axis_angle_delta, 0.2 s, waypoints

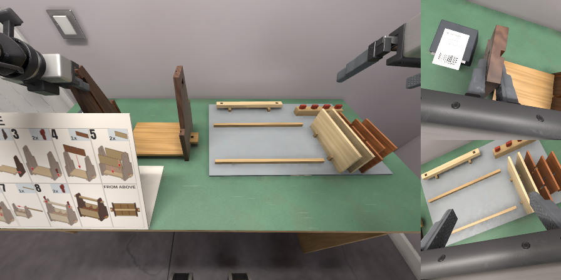R 391 -311 321, 61 -10 -79, -18 -98 -1, 110. L 497 349 243, 67 5 -74, 7 -100 -1, 15. Base. Head 0 49. Camera 118 0 459, 66 0 -75, 0 -100 0

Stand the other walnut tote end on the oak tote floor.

right position: 0.0 0.0 0.0
left position: 0.0 -0.3 0.0; rotation: -0.23 0.00 -0.97 2.3; gripper: 0.0
base: 0.0 0.0 0.0
